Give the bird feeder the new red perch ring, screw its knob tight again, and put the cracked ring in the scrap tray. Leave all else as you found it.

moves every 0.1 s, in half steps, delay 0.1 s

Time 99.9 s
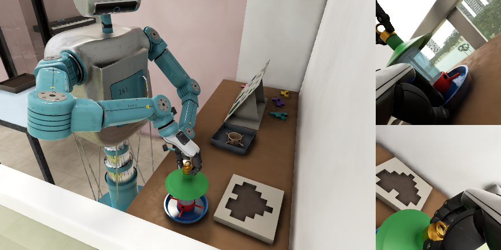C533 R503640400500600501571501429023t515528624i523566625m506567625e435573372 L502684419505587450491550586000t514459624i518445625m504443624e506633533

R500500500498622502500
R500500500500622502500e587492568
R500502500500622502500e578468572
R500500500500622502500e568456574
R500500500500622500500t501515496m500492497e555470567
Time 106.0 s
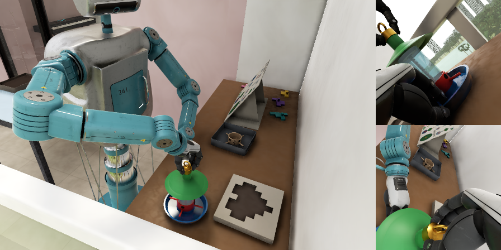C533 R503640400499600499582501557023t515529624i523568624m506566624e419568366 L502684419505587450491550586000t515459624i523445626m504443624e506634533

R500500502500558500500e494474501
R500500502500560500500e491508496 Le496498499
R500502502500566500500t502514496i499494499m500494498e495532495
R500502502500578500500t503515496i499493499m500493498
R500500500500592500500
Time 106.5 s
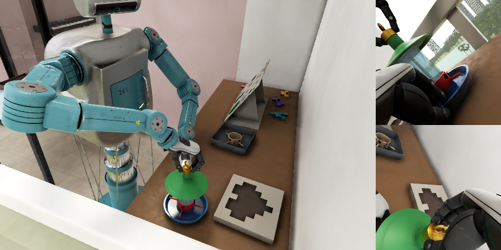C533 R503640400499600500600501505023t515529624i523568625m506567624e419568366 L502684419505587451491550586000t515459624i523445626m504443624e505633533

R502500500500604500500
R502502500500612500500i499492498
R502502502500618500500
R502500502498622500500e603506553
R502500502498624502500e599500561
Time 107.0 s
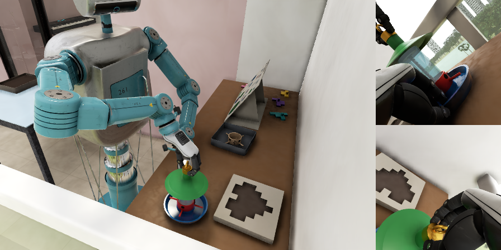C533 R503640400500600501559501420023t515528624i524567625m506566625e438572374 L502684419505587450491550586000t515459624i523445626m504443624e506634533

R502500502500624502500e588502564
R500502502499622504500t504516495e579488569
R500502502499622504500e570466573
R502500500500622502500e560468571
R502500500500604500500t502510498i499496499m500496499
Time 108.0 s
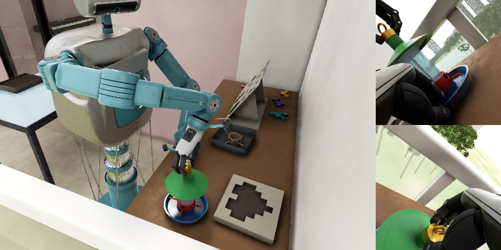C533 R504640400500600500448500414027t515526624i524569625m506568625e456565391 L502684419505587450491550586000t515459624i523445626m504443624e505633533

R498500500500380502500t500494500i500505500m500505500e449464454
R498500500500380502500t500494500i500503500m500505500
R500498502502382500500t500496500i500502500e428474447
R500500502502382500500e413496438
R500500500502380500500
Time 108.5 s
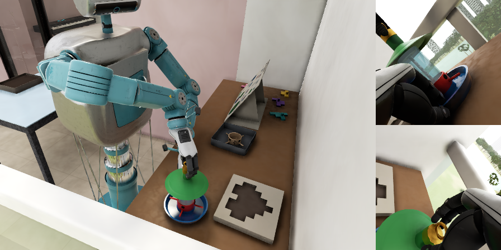C533 R504640400499600500552500415039t515519624i524573625m506574625e439558377 L502684419505587450491550586000t515459624i520445626m504443624e506634533

R498500498500380500500
R498498498500388498500
R500500498502410498500
R502500498502430500500e478482497
R502500498502438500500
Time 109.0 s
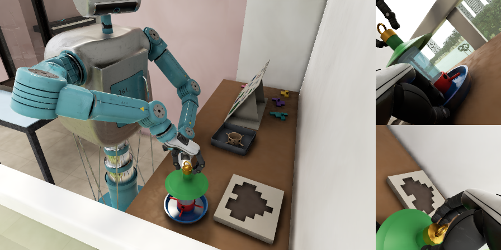C533 R503640400499600499599501488039t515519624i524574625m506574625e423560369 L502684419505587450491550586000t515459624i520445626m504443624e506634533

R502500498502440500500e503480507
R503500497500446498500e495512495
R503500497500450498500e487550483
R500500498500450500500
R498500500500448500500
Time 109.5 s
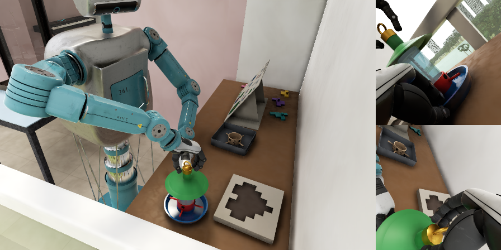C533 R504640400500600500590500543039t515519624i524574625m506574625e421563367 L502684419505587450491550586000t515459624i520445626m504443624e505633533

R500500502500438500500
R500502500500422500500
R500500500500410500500
R500500500500398500500
R502500502500386500500e593522545
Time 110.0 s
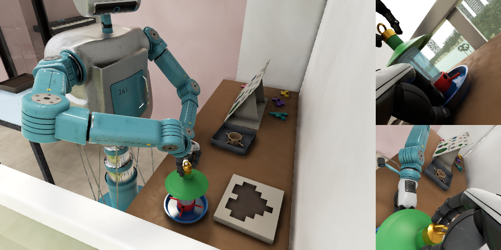C533 R503640400500600500544500590039t515519624i524574625m506574625e430576370 L502684419505587450491550586000t515459624i520445626m504443624e505633533

R502502502500380500500
R502500500498378500500
R500502500498378500500e597506579
R500500500496378501500
R500500498496378501500
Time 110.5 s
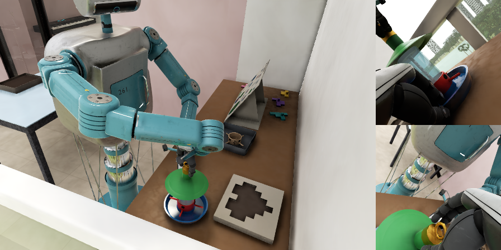C533 R503640400501600502441499581039t515519624i524574625m506574625e455579387 L502684419505587450491550586000t515459624i520445626m504443624e505633533

R500500498496382501500t500504500i500498500m500497500e547490557
R500500498496402499500t500509500i500493500m500492500
R502498498496424499500t500511500i500489500m500489500
R502500498496456499500t500503499i499500500m500499499
R500500498t501506498i499501500m500500499
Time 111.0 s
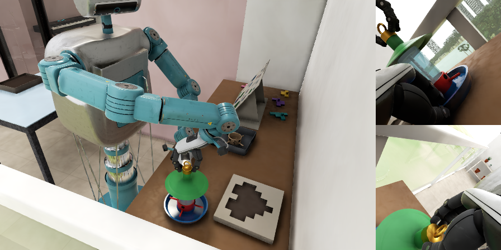C533 R503640400500600501400500507025t515526625i524567625m506566625e461577396 L502684419505587450491550586000t515459624i520445626m504443624e506634533

Rt501513496i499497499m500498498
R500500498500500500500t501516496i499494499m500495498
hold
R498498500t501516496i500492498m500493498
hold
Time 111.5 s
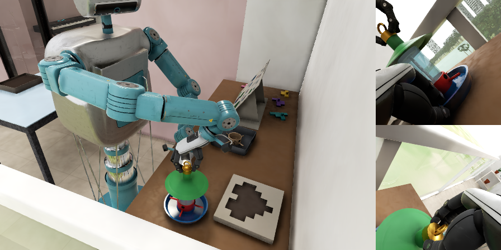C533 R504640400500600501400500503024t515528624i523568625m506567624e461577396 L502684419505587450491550586000t515459624i520445626m504443624e506634533

Lt502479491i500517492m500505498
R498500498500506500500t501517495i499493498
R498500498500528500500e500500498
R498500498500556500500
R498500498498586500500
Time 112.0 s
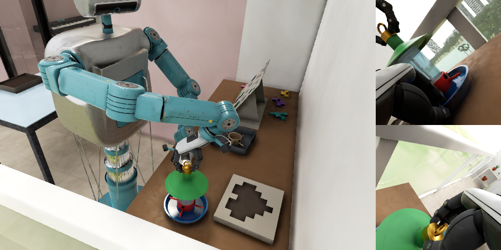C533 R504640400501600501401500516023t514528624i524567625m507566624e461578395 L502684419505587450491550586000t515459624i521445625m503443625e506634533

R500500498500608500500e468510460
R498500498500616500500t504517495
R498500498500618500500e432498428
R498500498502620500500
R498500498502620500500
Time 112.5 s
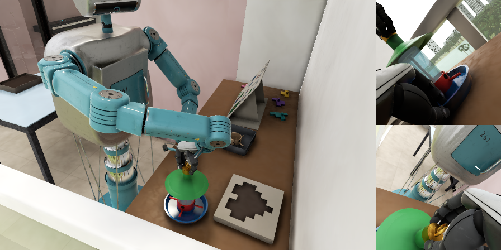C533 R504640400501600499457501590023t514529624i524567625m507566624e447579380 L502684419505587450491550586000t515459624i521445625m503443625e505633533

R498500498502616500500e400488433
R498500498502612500500
R498500500502604498500t505516495i498492498m499493498e414472461
R498500500502594498500
R498500500502582498500
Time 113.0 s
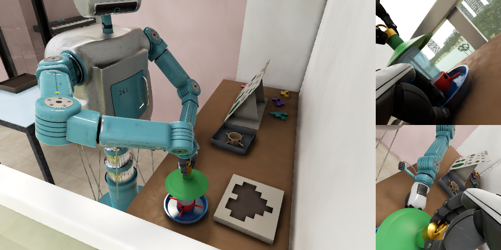C533 R503640400500600499552501585023t515529624i524568625m506566624e424573368 L502684419505587451491550586000t515459624i521445625m503443625e505633533

R498500500500572500500
R498500502500564500500
R498500502502560498500e484466499
R498500502502560498500e488486497 Le504504501
R497500503500560500500e490506498
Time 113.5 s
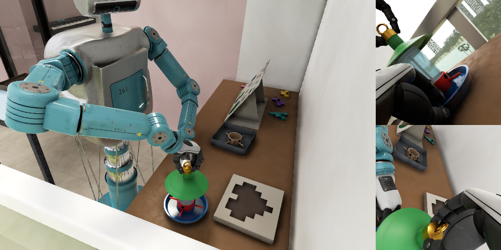C533 R503640400500600500592500540022t516529624i523568625m506566624e418566366 L502684419505587450491550586000t515459624i521445625m503443625e506634533

R499500504500566502500t502515496e497522495 Le500502500
R500500502500574500500
R500500502500586500500
R502500502500598500500
R502500502500608500500e574508526
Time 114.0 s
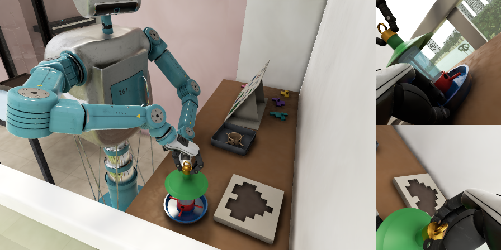C533 R503640400499600500596501473023t516529624i523568625m506566624e423570367 L502684419505587450491550586000t515459624i521445625m503443625e506634533

R502500502498608500500t502512496i499493498m500495498
R502500502498574500500t501505499i500497500m500498500
Rt501500500i500501500m500501500
R500500500500506500500t501499500i500502500m500501500
R502500498500496500500t501499500i500503500m500502500
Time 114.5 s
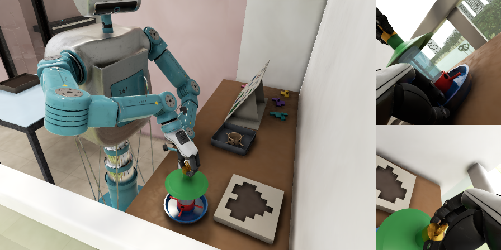C533 R503640400500600500563500422025t515527624i523569625m506567625e435572372 L502684419505587451491550586000t515459624i521445625m503443625e505634533

R504500499500464502500t501499500i500503500m500503500
R502500498500424502500t501495500i500505500m500505500e440490473
R498500500500402500500t501493500m500505500
R498500500500398500500i500502500
R498500500502406500500t500497500e448486485
